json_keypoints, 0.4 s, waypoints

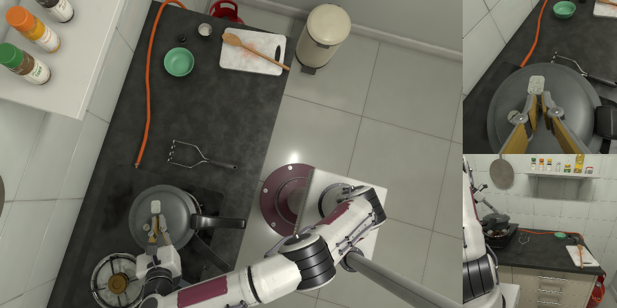R 594 204 1114, 36 -57 -74, -82 -57 3, 8. Camera 414 62 2031, 4 -12 -99, -96 -28 0
{"arm": {"points": [550.3, 272.0, 1202.6, 605.4, 211.8, 1113.5, 582.6, 196.0, 1114.4]}}

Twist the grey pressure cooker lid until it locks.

{"arm": {"points": [550.3, 272.1, 1202.6, 617.0, 219.9, 1113.0, 571.0, 188.0, 1114.9]}}
